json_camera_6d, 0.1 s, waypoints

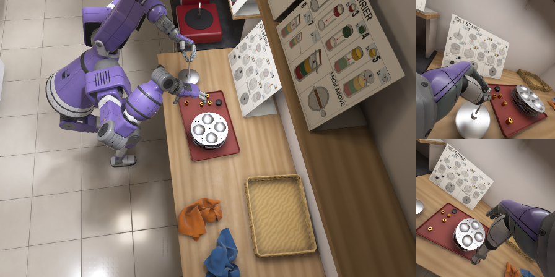R -81 -164 1437, -7 43 90, 97 -17 16, 96, tips 15 -12 123, 21 106 124, 4 106 125, -13 107 122. L -97 -410 1739, 12 99 11, -98 13 -13, 1, tips 14 -38 124, 20 -55 126, 4 -54 125, -12 -49 122. Base. Camera 1551, 7 -43 -90
{"right": {"position": [-0.081, -0.164, 1.437], "rotation": [-0.219, -0.885, 0.411, 0.973, -0.168, 0.157], "gripper": 0.096, "thumb": [0.015, -0.012, 0.123], "index": [0.021, 0.106, 0.124], "middle": [0.004, 0.106, 0.125], "ring": [-0.013, 0.107, 0.122]}, "left": {"position": [-0.097, -0.410, 1.739], "rotation": [0.148, 0.090, -0.985, -0.982, 0.135, -0.135], "gripper": 0.001, "thumb": [0.014, -0.038, 0.124], "index": [0.020, -0.055, 0.126], "middle": [0.004, -0.054, 0.125], "ring": [-0.012, -0.049, 0.122]}, "base": [0.000, 0.000, 0.000]}

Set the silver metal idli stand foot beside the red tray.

{"right": {"position": [-0.081, -0.165, 1.437], "rotation": [-0.219, -0.885, 0.411, 0.973, -0.168, 0.156], "gripper": 0.096, "thumb": [0.015, -0.012, 0.123], "index": [0.021, 0.106, 0.124], "middle": [0.004, 0.106, 0.125], "ring": [-0.013, 0.107, 0.122]}, "left": {"position": [-0.099, -0.406, 1.745], "rotation": [0.141, 0.086, -0.986, -0.983, 0.128, -0.129], "gripper": 0.000, "thumb": [0.018, -0.051, 0.120], "index": [0.020, -0.043, 0.122], "middle": [0.004, -0.052, 0.124], "ring": [-0.012, -0.049, 0.122]}, "base": [0.000, 0.000, 0.000]}
